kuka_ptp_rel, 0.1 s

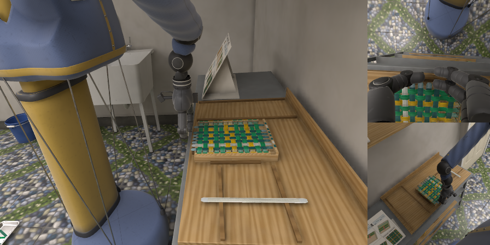R joints 88 27 -118 126 -67 -16 82, 500 -75 53, -3 0 -100, -25 97 1, 17, tips 0 -20 158, 15 19 159, -15 20 160. Torso joints 823. Base. Camera 797 -789 499, -34 82 -46, 94 34 -9

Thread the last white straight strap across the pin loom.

PTP_REL {A1 0.97, A2 1.95, A3 0.28, A4 -0.23, A5 -0.13, A6 0.89, A7 -2.14}
GRIP(11.9)
SET_middle({middle_x 0.0, middle_y -1.0, middle_z 0.7})
